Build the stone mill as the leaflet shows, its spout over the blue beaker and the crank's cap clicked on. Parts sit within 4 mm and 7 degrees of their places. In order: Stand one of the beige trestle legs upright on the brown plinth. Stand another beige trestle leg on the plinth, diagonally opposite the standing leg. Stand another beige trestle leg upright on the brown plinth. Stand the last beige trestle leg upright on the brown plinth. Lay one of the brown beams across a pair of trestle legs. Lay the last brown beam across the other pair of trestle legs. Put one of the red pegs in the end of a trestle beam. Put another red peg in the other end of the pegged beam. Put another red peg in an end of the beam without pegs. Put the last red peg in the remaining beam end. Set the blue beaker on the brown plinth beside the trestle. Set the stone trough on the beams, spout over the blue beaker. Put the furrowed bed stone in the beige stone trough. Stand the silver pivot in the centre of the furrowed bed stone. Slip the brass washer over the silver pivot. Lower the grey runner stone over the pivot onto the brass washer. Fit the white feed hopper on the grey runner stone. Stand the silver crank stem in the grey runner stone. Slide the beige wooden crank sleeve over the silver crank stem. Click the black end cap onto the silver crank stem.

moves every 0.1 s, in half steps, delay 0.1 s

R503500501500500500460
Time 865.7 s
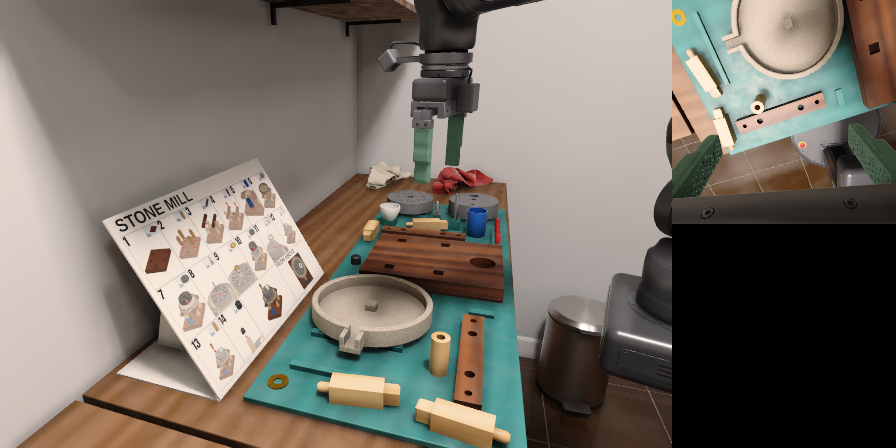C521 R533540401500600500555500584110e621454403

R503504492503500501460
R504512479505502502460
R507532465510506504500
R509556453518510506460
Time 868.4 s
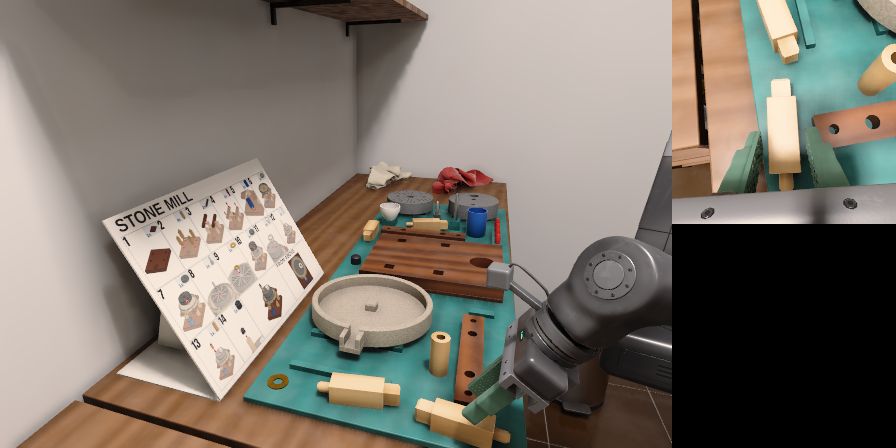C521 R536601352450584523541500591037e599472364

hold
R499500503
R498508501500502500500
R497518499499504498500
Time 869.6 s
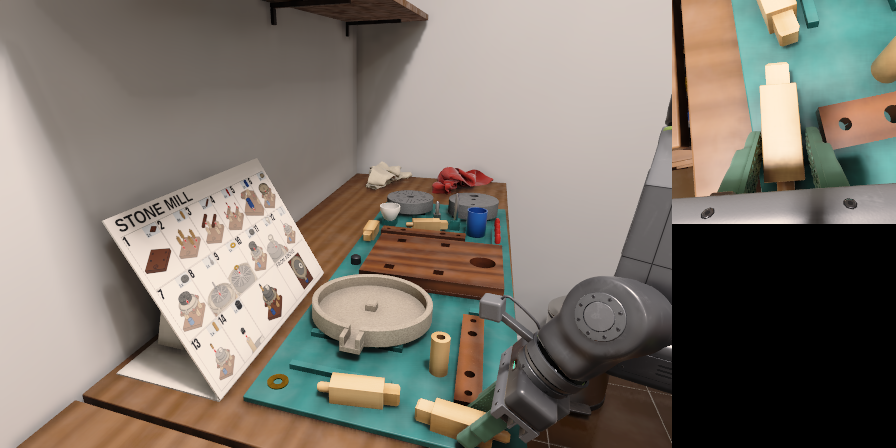C521 R536611353451584523543500590037e592478360

hold
hold
R500500500
hold
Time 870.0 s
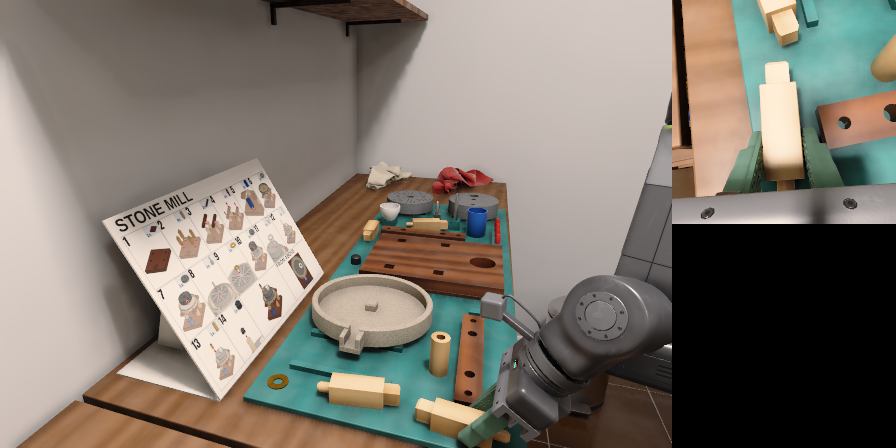C521 R536611353451584523543501590029e592478360

hold
R501498502
R501484502
R499464503503500501500
R500446506510494498500
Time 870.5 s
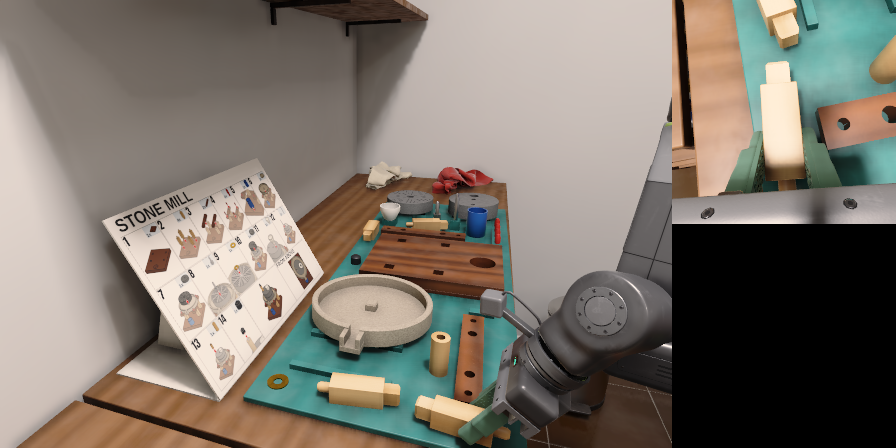C521 R536609353451584523543500590029e593477361

R504436514517488495500
R504436531525486492500
R505442543528484490500
R504456552530482490500
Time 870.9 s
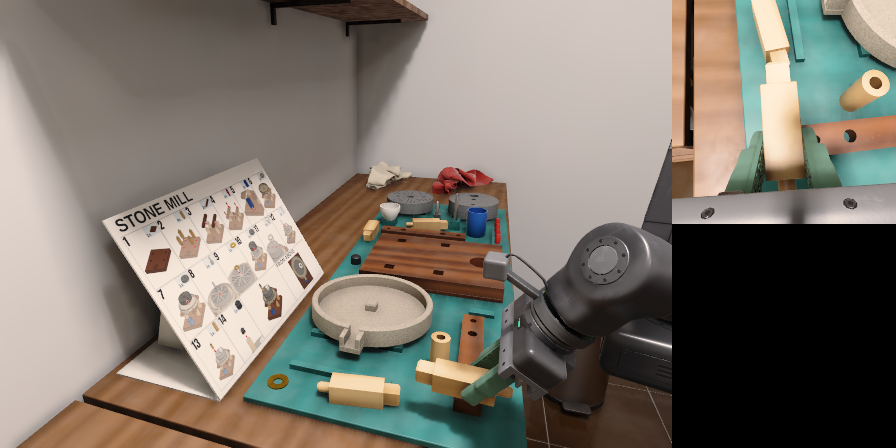C521 R536596357453583530534486593029e601470365

R505468559532482489500
R506478560531482485500
R506484560529484481500
R506488560527484482500
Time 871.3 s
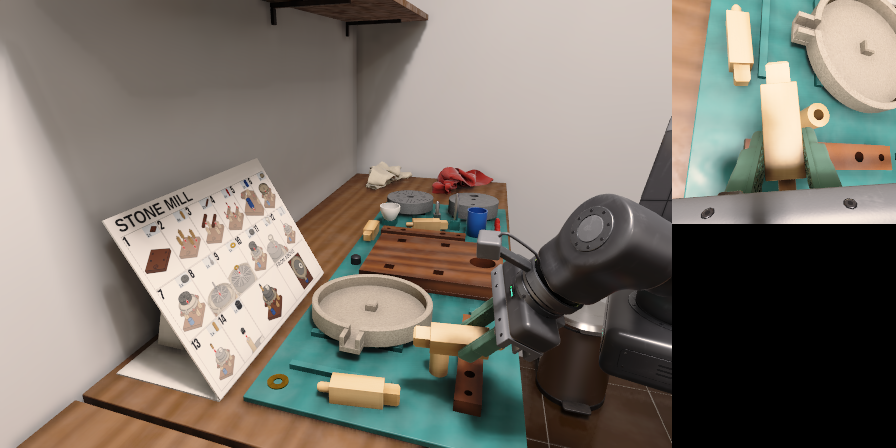C521 R537589371457579544516459590029e604466371

R507492558527484482500
R508492555526484480500
R507492553528486478500
R507492553525486477500
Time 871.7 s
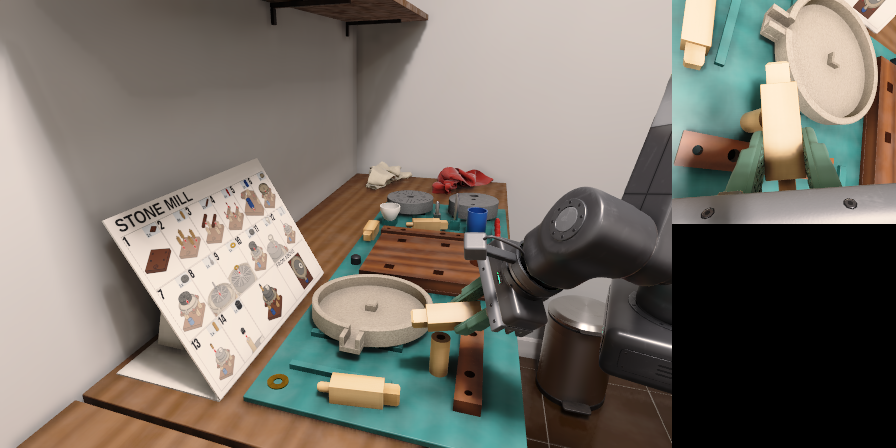C521 R538588381462576553501443582029e603466373

R507492553522486476500
R509492553522488474500
R508492551523488473500
R508492551521488472500
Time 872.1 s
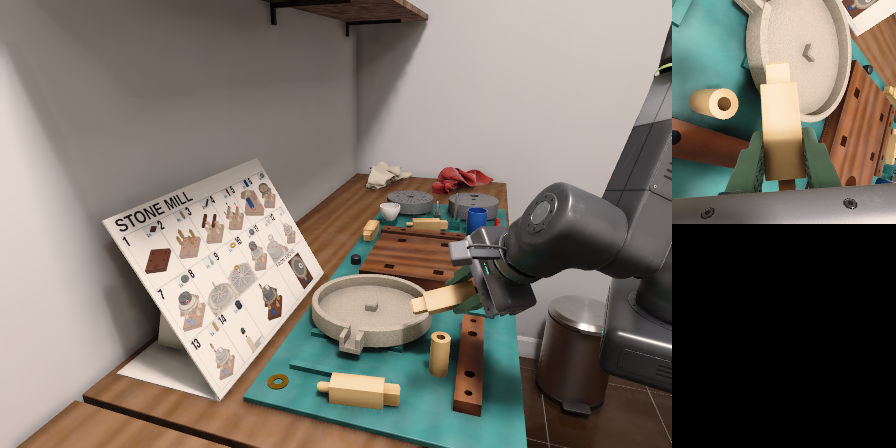C521 R540586394472572564478431568029e600466376

R506492552518488471500
R508492551517488469500
R508492551517490469500
R508492551516490470500
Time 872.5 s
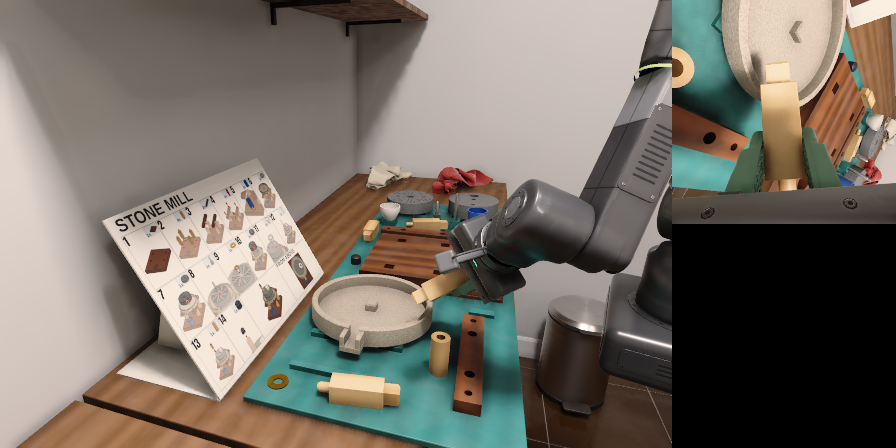C521 R541585404481569570458430558029e598467378

R508492551515490468500
R510492550512490467500
R510492550510490466500
R511492552509492464500
